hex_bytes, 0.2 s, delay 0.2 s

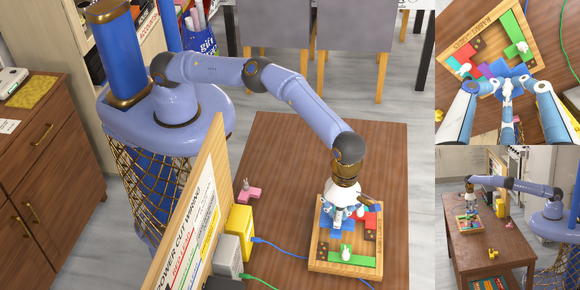R 200 997 770, -4 100 2, -97 -3 -24, 13, tips 0 -13 145, 13 8 145, -13 8 145. Base. Camera 1122, -8 68 73, 99 11 0

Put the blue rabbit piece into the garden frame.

8077FB90380A7F07F0D0B800800800800800800800800800800800800
